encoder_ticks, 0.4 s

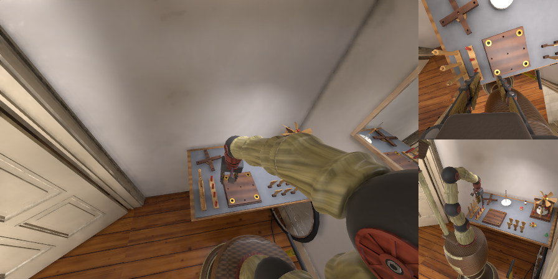R joints -16 -10 21 122 -1 43 22, 407 103 247, 6 0 -100, -9 -100 0, 43. Torso joints 257. Base. Camera 55 194 909, 69 1 -72, 2 -100 0
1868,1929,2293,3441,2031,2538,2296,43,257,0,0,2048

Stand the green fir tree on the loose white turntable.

2040,1926,2304,3448,2022,2504,2162,39,257,0,0,2048
